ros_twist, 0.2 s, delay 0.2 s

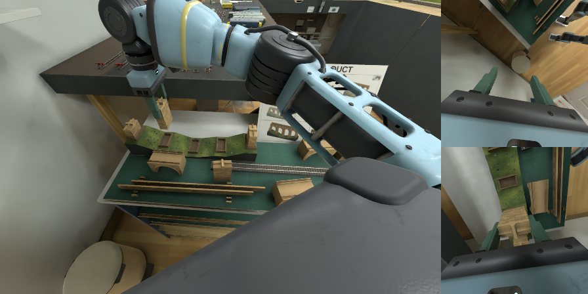R 611 -33 205, -1 0 -100, -87 49 1, 56. L 589 267 322, 1 1 -100, -100 1 -1, 70. Base. Head -26 50. Camera 188 -33 473, 58 -28 -77, -43 -90 0

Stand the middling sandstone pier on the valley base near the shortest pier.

right_twist: {linear: {x: 0.010, y: 0.016, z: -0.127}, angular: {x: 0.00, y: 0.00, z: 0.00}}
right_gripper: {position: 0.048}
left_twist: {linear: {x: 0.000, y: 0.000, z: 0.000}, angular: {x: 0.00, y: 0.00, z: 0.00}}
left_gripper: {position: 0.070}
cmd_vel: {linear: {x: 0.000, y: 0.000}, angular: {z: 0.00}}
head: {pan: 0.00, tilt: 0.00}
